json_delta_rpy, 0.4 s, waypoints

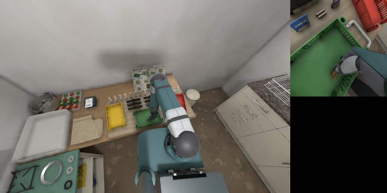R 379 95 40, -19 58 -80, 12 -79 -60, 0, tips 22 53 116, 21 42 64, 5 39 113. Base. Head -4 58. Camera 9 169 1080, 53 -3 -84, -6 -100 0

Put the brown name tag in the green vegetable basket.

{"arm": {"position": {"x": 0.1, "y": -0.2, "z": 9.1}, "rotation": {"roll": 0.0, "pitch": 0.0, "yaw": -0.9}, "thumb": {"thumb_x": -1.1, "thumb_y": 0.5, "thumb_z": -0.2}, "index": {"index_x": 0.0, "index_y": -0.9, "index_z": 0.3}, "middle": {"middle_x": 0.0, "middle_y": 0.3, "middle_z": 0.3}}, "base": {"forward": 0.1, "left": 0.0, "turn_left": 0.0}}
